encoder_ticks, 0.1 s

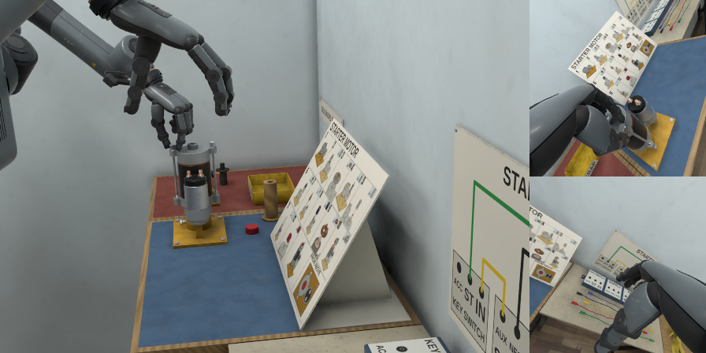R joints 57 79 -17 111 -101 96 -141, 502 -219 1285, 0 0 -100, 100 0 0, 96, tips 17 -13 122, 29 106 123, 6 107 125, -18 107 121. L joints 51 142 -95 130 -19 23 101, 357 422 1063, 2 0 -100, -92 39 -2, 9, tips 17 -29 124, 25 -64 125, 6 -44 74, -13 -40 67. Torso joints 735. Base. Camera 675 -1080 1461, -7 95 -31, 100 6 -5
2694,2949,1858,3309,893,3143,448,96,17,-13,122,29,106,123,6,107,125,-18,107,121,2624,3665,968,3525,1830,2311,3198,9,17,-29,124,25,-64,125,6,-44,74,-13,-40,67,735,0,0,2048

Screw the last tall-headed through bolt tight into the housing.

2694,2949,1858,3309,893,3143,447,96,17,-13,122,29,106,124,6,107,125,-18,107,121,2623,3667,968,3529,1830,2307,3201,7,17,-31,124,25,-62,125,6,-44,74,-13,-40,67,735,0,0,2048
